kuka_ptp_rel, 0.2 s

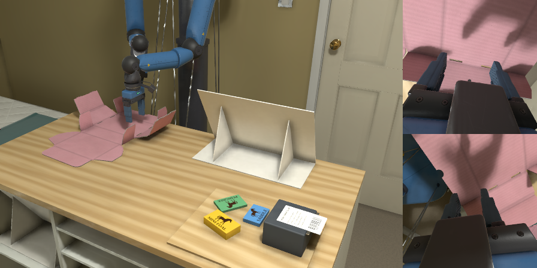R joints -42 -11 114 -12 -94 -33, 343 -36 116, 24 -5 -97, 93 -27 25, 38. L joints -19 11 83 0 -94 -69, 478 78 71, 0 1 -100, -100 -3 0, 78. Torso joints 797. Base. Camera 1669 1103 737, -78 -45 -44, -51 86 0

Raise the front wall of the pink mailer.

R: PTP_REL {A1 -4.45, A2 -1.96, A3 -6.28, A4 -0.96, A5 9.21, A6 -3.50}
L: PTP_REL {A1 -0.10, A2 0.00, A3 -2.51, A4 0.18, A5 2.83, A6 -3.03}
L: GRIP(84.4)
